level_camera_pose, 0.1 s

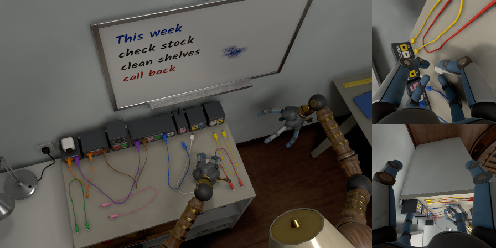R 532 1661 870, -50 86 -6, -52 -36 -77, 195, tips 0 -110 179, 109 0 179, 0 109 179, -109 0 179. L 184 1723 712, 15 61 78, 61 56 -56, 40, tips 0 30 178, 30 0 179, 0 -30 178, -29 -1 178. Base. Camera 1755, 4 88 47, 100 -4 0
R633915467450586494448464423195t500500500i500500500m500500500r500500500 L546931428515561578561556444040t500500500i500500500m500500500r500500500 B500500500

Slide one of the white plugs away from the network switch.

L546930428515561578561556444045t500504501i501500500r494504502
